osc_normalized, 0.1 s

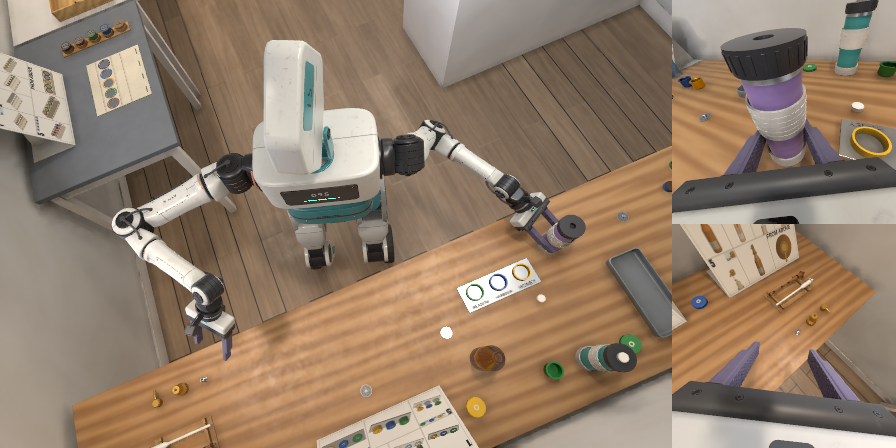R 505 -366 221, 48 -28 -83, -50 -86 0, 90. L 233 723 54, 61 63 -49, 72 -70 0, 63. Base. Camera 583 133 1389, -34 -9 -94, 6 99 -12

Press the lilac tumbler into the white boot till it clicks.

[0.000, 0.000, 0.000, 0.000, 0.000, 0.000, -0.40, 0.001, 0.001, -0.007, 0.000, 0.000, 0.000, -0.51, 0.000, 0.000, 0.000]
